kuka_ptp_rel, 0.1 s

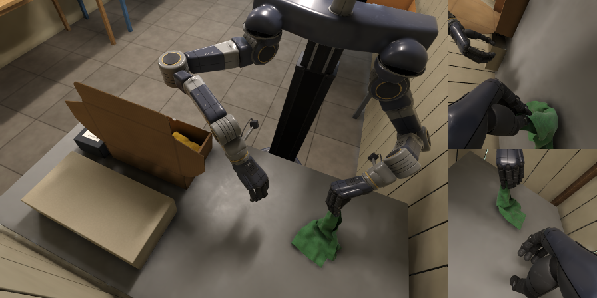R joints 44 83 -92 97 96 -53 -23, 469 -64 922, 0 1 -100, 31 95 1, 35, tips 15 22 124, 21 72 125, 4 72 125, -12 73 122, -27 75 109. L joints 91 43 -90 121 67 -71 -68, 413 206 887, 47 9 -88, -17 98 0, 0, tips 14 -43 124, 22 -50 126, 2 -47 125, -12 -47 122, -28 -49 109. Torso joints 550. Base. Camera 858 -24 1642, -55 -21 -81, -40 92 4

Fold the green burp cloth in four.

R: GRIP(36.3)
L: PTP_REL {A1 5.43, A2 -0.11, A3 -5.47, A4 1.56, A5 -1.10, A6 2.55, A7 -1.40}
